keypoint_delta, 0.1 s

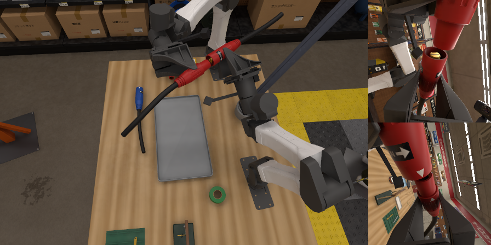R 30 463 415, 37 -7 -93, -4 -100 5, 34. L 114 467 487, -34 -56 75, 40 -81 -43, 34. Camera 1700, 1 87 48, 100 -1 0

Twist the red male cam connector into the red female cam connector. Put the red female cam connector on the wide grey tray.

R500500500500490501500510500 L502498495495502499503484493
